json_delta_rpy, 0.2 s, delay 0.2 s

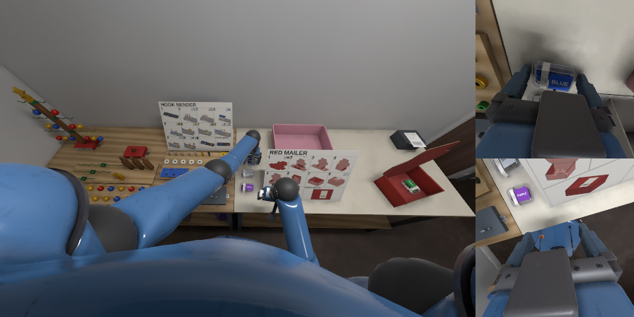R 348 -96 162, 19 6 -98, 1 -100 -5, 91. L 616 19 18, 0 0 -100, 5 -100 0, 94. Base. Camera 99 11 848, 53 9 -84, 16 -99 0

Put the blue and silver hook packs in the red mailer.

{"left": {"position": {"x": 0.0, "y": 0.0, "z": -0.6}, "rotation": {"roll": 0.1, "pitch": -0.4, "yaw": 0.0}, "grip": 0.94}}
